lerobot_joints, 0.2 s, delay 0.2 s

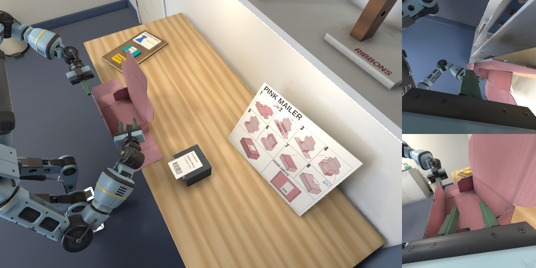R joints 49 32 -25 106 -83 56 -59, 495 -77 834, 19 95 -23, 98 -19 2, 46. L joints 92 77 -94 114 -27 41 -105, 389 217 796, 3 -92 -40, 100 3 1, 0. Torso joints 348. Base. Camera 482 -763 1694, 26 48 -84, 88 -47 0
{"right_j1.pos": 49.3, "right_j2.pos": 31.5, "right_j3.pos": -25.0, "right_j4.pos": 106.4, "right_j5.pos": -82.7, "right_j6.pos": 56.3, "right_j7.pos": -58.8, "right_grip.pos": 42, "left_j1.pos": 91.6, "left_j2.pos": 76.6, "left_j3.pos": -94.1, "left_j4.pos": 113.6, "left_j5.pos": -27.0, "left_j6.pos": 41.3, "left_j7.pos": -104.8, "left_grip.pos": 0, "t1.pos": 348.4, "forward.pos": 0.0, "left.pos": 0.0, "turn_left.pos": 0.0}

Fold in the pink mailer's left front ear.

{"right_j1.pos": 49.1, "right_j2.pos": 30.8, "right_j3.pos": -25.3, "right_j4.pos": 104.4, "right_j5.pos": -82.1, "right_j6.pos": 56.8, "right_j7.pos": -60.3, "right_grip.pos": 43, "left_j1.pos": 94.4, "left_j2.pos": 68.5, "left_j3.pos": -94.6, "left_j4.pos": 110.3, "left_j5.pos": -29.1, "left_j6.pos": 38.3, "left_j7.pos": -99.4, "left_grip.pos": 0, "t1.pos": 349.1, "forward.pos": 0.1, "left.pos": 0.0, "turn_left.pos": 0.0}
